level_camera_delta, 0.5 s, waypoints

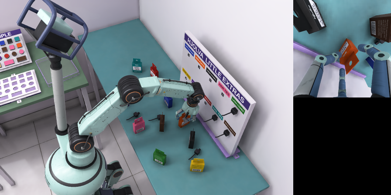R 204 1317 955, -6 99 9, -53 -11 84, 62, tips 0 -10 147, 46 27 147, -47 27 147. Base. Camera 2231, -2 76 64, 100 2 0

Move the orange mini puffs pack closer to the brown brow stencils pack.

R500519500500500500501t500500500i500500500m500500500 B500500500
